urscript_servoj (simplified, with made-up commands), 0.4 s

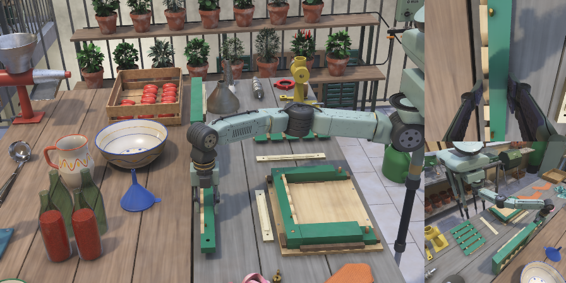R joints 7 99 -86 44 93 -99 -52, 886 181 911, 0 0 -100, -100 1 0, 39. Torso joints 618. Base. Camera 866 1417 1848, 0 -87 -50, -100 3 -5
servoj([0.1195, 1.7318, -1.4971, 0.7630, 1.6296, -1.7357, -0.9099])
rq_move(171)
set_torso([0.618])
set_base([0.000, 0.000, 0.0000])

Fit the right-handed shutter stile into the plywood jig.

servoj([0.2053, 1.8321, -1.4330, 0.9396, 1.7049, -1.8305, -0.7944])
rq_move(190)
